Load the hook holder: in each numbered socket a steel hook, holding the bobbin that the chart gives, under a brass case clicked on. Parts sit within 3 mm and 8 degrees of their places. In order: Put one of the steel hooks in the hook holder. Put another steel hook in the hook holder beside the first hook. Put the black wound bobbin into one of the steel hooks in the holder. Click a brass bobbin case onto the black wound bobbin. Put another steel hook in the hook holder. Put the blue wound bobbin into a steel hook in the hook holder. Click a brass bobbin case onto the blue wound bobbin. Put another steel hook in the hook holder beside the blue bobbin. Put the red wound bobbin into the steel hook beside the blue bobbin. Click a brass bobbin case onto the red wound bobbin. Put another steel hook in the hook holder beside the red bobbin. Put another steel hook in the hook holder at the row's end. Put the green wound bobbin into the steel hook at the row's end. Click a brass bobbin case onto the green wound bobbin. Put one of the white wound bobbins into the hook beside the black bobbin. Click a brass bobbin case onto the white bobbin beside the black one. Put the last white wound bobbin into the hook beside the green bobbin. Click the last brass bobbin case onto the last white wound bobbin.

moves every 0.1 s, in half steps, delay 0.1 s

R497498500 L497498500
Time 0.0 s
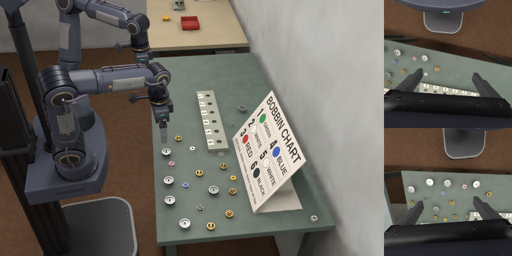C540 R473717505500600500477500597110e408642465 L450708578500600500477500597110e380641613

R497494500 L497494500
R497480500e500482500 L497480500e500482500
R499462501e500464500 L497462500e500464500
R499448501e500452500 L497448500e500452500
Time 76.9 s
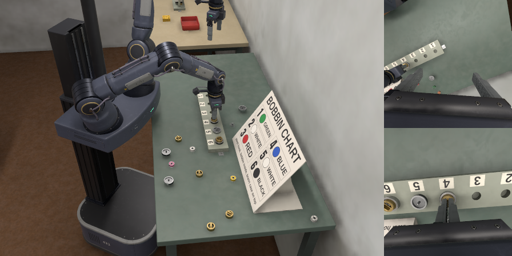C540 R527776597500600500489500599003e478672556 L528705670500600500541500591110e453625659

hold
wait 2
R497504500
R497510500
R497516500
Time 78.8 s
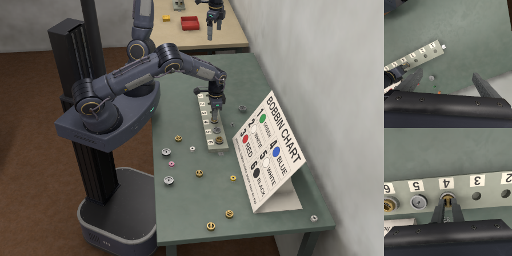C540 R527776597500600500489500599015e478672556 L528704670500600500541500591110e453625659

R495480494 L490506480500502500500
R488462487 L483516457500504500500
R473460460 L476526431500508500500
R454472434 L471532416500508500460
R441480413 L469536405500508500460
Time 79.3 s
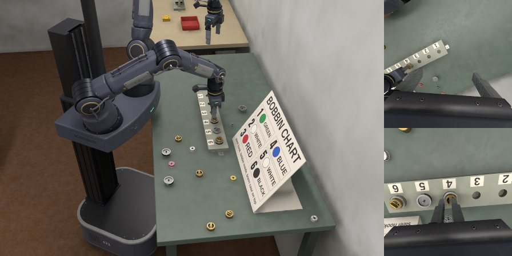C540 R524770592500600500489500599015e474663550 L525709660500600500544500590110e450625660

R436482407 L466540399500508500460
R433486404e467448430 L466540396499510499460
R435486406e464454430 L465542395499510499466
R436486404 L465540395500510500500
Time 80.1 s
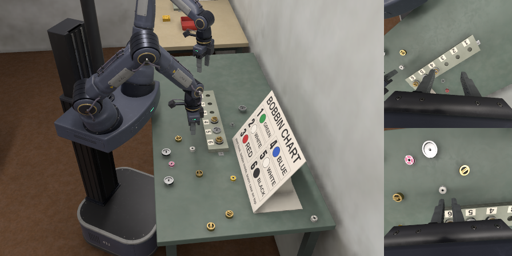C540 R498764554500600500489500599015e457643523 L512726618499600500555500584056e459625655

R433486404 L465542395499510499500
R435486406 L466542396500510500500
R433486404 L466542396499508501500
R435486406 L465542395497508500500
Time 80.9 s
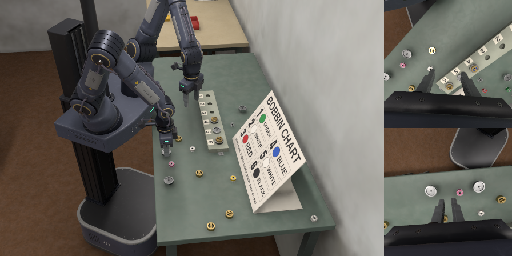C540 R472759515500600501489499599015e429634502 L498744575500600501565500576056e481630624

R435484406 L468542398499508499500
R435484406 L466542396499510499500
R435486406 L465542397500510500500
R437486409 L466540399499508501500
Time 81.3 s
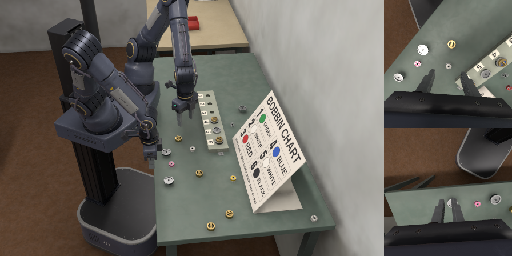C540 R459756495500600501489499599015e414632498 L492753554500600501570499571056e484637603

R435486406 L468542398497508500500
R436484407 L468542398497508500500
R437484409 L468540400499510499500
R437484409 L468540400500510500500
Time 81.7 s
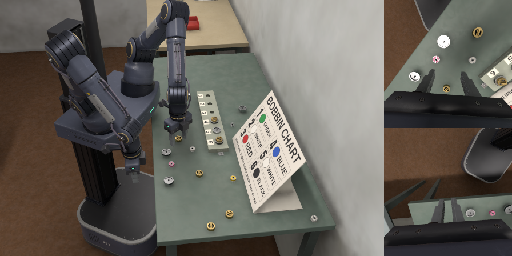C540 R446753476500600501490499599015e404631498 L485762532500600501574500567056e483647584

R436486407 L469542399497510500500
R442488417 L473538409497508500500
R449488428 L475532421499508499500
R461490444 L480524438499508499500
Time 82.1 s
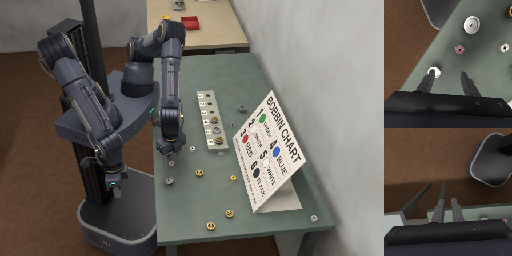C540 R433750456500600501489499599015e400632496 L478771511500600501579500562056e479660570

R472492463 L485516459497506500500
R487494482 L494506481499504501500
hold
R500498503
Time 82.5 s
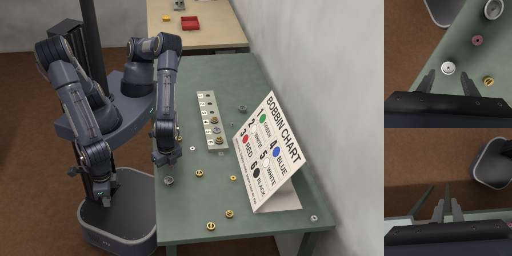C540 R429750450500600501489499599015e399633495 L477773505500600500581500559056e478665566

hold
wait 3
R500498506 L500498506
hold
hold
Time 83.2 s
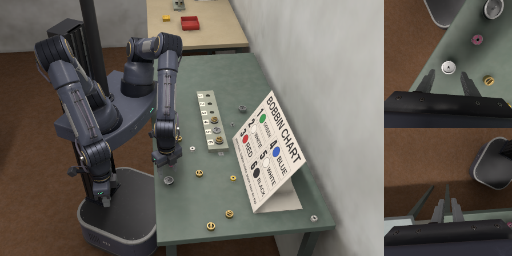C540 R429750451500600500489500599015e399633495 L477773505500600500581500559056e478665566

R500498503
L499500501
L499510501
L498530504
L498544504
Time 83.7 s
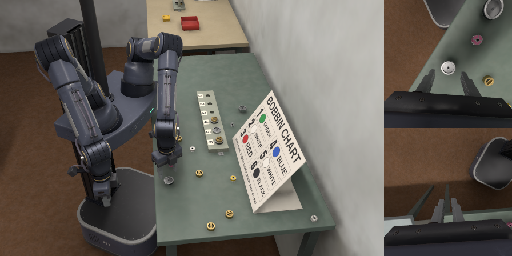C540 R429750451500600500489500599015e399633495 L477776505500600500581500559056e478666565

L500546503
L500536503499500499500
L500524503
L499510501
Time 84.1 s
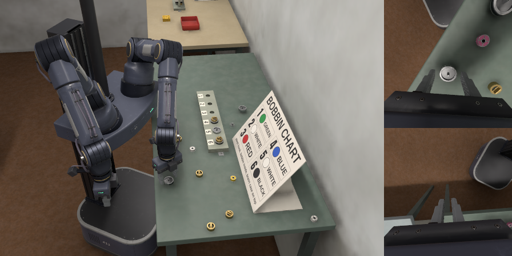C540 R429750451500600500489500599015e399633495 L477783505500600500581500559056e478671563

hold
L500500503
L500500503500500500460
L498500504500500500460
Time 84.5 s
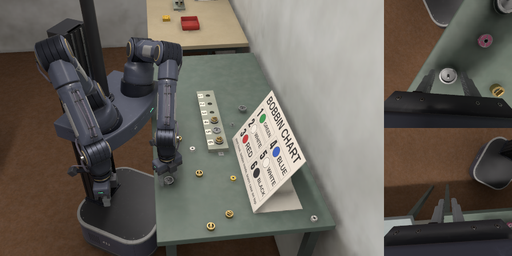C540 R429750451500600500489500599015e399633495 L477784505500600500581500559056e478672563

L497498503500500500460
hold
L499498501500500500460
L500498503
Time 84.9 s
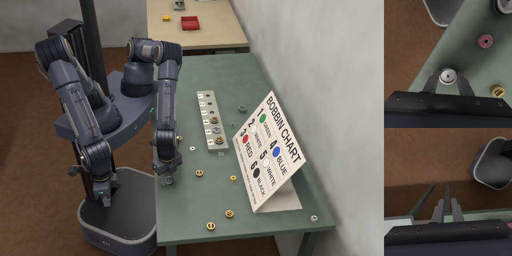C540 R429750451500600500489500599015e399633495 L477784505500600500581500559039e478672563

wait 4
L499476501500496500500
L501452504500492500500
L507432517500488500500
L515428538500486500500
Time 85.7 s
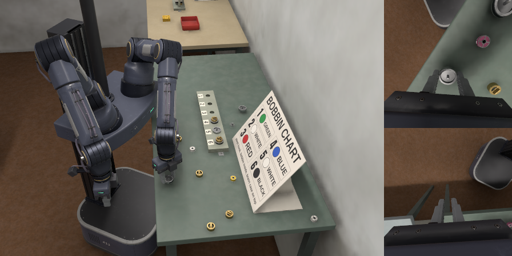C540 R429750451500600500489500599015e399633495 L477778506500600500579500562039e478666565

L527442567500484500500
L537466590500484500500
L544486603500482500500
L544494603500484500500
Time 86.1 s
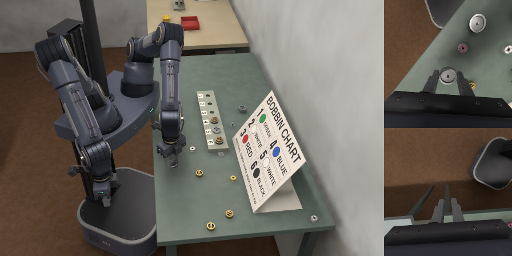C540 R429750451500600500489499599015e399633495 L483769520500600500571500570039e481653577

L544498603500484500500
L544498603500484500500
L545500605500484500500
L545498605501484499500
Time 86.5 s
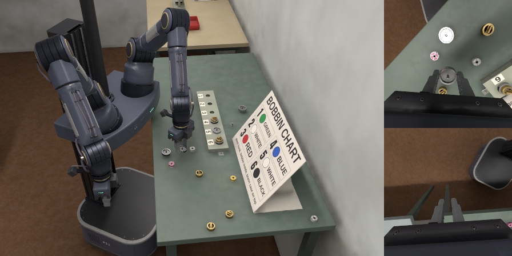C540 R429750451500600501489499599015e399633495 L492769541500600499562500578039e486646589

L544498603503484500500
L542498604501484501500
L544500603500484500500e527486567
L545498605500484500500
